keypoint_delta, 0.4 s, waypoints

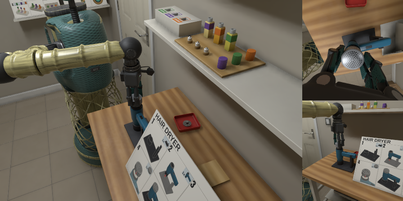R -92 585 727, 0 100 -1, -13 -1 -99, 55. Camera 1643, -2 64 77, 100 4 0

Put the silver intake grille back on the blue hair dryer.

R501512500499501489502501509
